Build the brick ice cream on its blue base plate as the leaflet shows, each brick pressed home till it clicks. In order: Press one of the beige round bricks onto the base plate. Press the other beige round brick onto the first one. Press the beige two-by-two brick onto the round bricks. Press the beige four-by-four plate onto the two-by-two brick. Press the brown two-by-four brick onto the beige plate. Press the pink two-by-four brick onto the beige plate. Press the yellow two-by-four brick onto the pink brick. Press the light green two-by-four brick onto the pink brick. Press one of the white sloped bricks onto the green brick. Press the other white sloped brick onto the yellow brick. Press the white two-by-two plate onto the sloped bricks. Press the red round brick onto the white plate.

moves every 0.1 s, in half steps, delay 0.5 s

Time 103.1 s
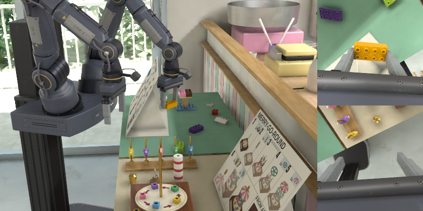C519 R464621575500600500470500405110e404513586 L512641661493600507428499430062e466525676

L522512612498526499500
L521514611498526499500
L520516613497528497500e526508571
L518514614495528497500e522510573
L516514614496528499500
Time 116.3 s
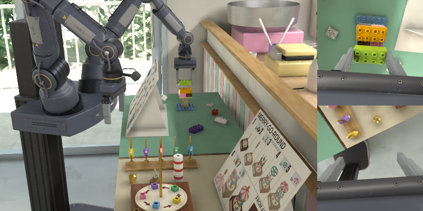C519 R464621576500600500470500405110e404513586 L533647755500600500400500496062e484530736

L498510501
L498516499
L498518499
L497518497
L497516497
L499512496
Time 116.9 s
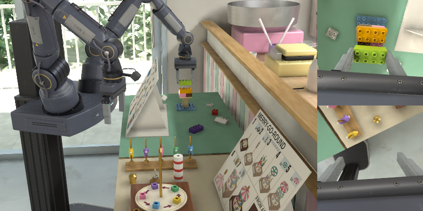C519 R464621576500600500470500405110e404513586 L533647755500600500400500496062e484530736

L499510498
L500508500
L498510501
L496512499
L496516499
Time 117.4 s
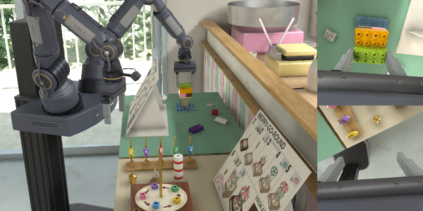C519 R464621576500600500470500405110e404513586 L533652754501600500400501496062e487532736

R498500501 L493520498
L493524498
L493522498499500502500
L491524499
hold
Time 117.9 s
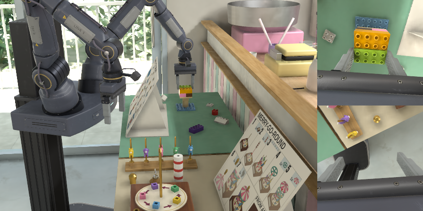C519 R464621576500600500470500405110e404513586 L534654754501600500400501496062e488534736

hold
L496512499
L498502501500500500511e502500493
L498500501
hold
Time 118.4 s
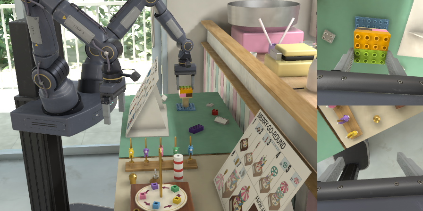C519 R463622575500600500470500405110e404513586 L533655754501600501400501496062e489534736

hold
hold
hold
hold
hold
hold
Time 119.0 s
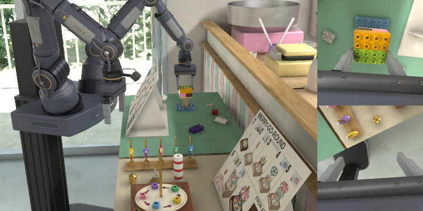C519 R464621576500600500469500405110e404513586 L534655754501600501400501496062e489534735

hold
L498484501
L495468506498494501500
L485454526496476501500
L472452551496454499515
L455480572493432498500
L442514585493414498500
